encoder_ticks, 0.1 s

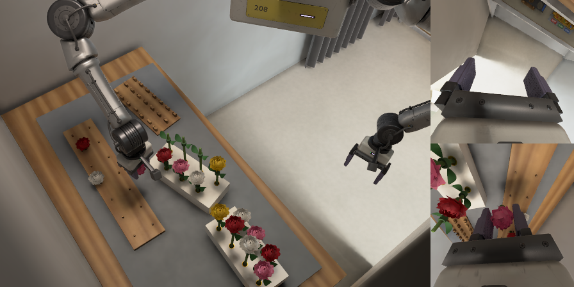R joints 69 56 -110 100 68 -56 -13, 439 -341 1008, 1 0 -100, 91 -41 1, 38. L joints 46 71 -116 120 5 -39 71, 253 338 956, 30 -14 -94, -42 -91 0, 94. Torso joints 609. Base. Camera 1001 1 2131, -53 -10 -84, -22 98 2
2832,2688,793,3182,2824,1415,1898,38,2576,2857,733,3418,2100,1606,2860,94,609,0,0,2048

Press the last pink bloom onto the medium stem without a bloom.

2843,2743,793,3327,2770,1361,1987,36,2576,2858,733,3419,2099,1605,2860,94,609,0,0,2048
